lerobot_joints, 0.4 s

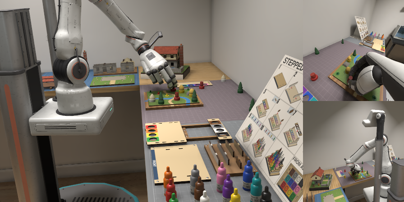R joints -52 3 132 -73 71 146, 463 213 51, 42 15 -90, 34 -94 0, 8, tips 22 51 176, 33 83 178, 9 77 177, -15 60 82, -31 59 74. Torso joints 398. Base. Camera 542 -1332 464, -11 95 -30, 99 10 -5
{"j1.pos": -51.7, "j2.pos": 2.8, "j3.pos": 132.5, "j4.pos": -73.5, "j5.pos": 70.7, "j6.pos": 145.6, "grip.pos": 6, "thumb_x.pos": 21.9, "thumb_y.pos": 50.9, "thumb_z.pos": 175.7, "index_x.pos": 33.4, "index_y.pos": 82.7, "index_z.pos": 177.7, "middle_x.pos": 9.1, "middle_y.pos": 77.1, "middle_z.pos": 177.0, "ring_x.pos": -14.5, "ring_y.pos": 59.5, "ring_z.pos": 81.6, "little_x.pos": -30.9, "little_y.pos": 58.6, "little_z.pos": 74.2, "t1.pos": 398.2, "forward.pos": 0.0, "left.pos": 0.0, "turn_left.pos": 0.0}

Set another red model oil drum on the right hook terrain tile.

{"j1.pos": -51.6, "j2.pos": 2.8, "j3.pos": 132.5, "j4.pos": -73.5, "j5.pos": 70.7, "j6.pos": 145.6, "grip.pos": 10, "thumb_x.pos": 21.6, "thumb_y.pos": 47.4, "thumb_z.pos": 176.0, "index_x.pos": 33.7, "index_y.pos": 86.1, "index_z.pos": 177.9, "middle_x.pos": 9.1, "middle_y.pos": 80.5, "middle_z.pos": 177.0, "ring_x.pos": -14.8, "ring_y.pos": 59.9, "ring_z.pos": 81.3, "little_x.pos": -29.9, "little_y.pos": 57.9, "little_z.pos": 74.6, "t1.pos": 398.2, "forward.pos": 0.0, "left.pos": 0.0, "turn_left.pos": 0.0}
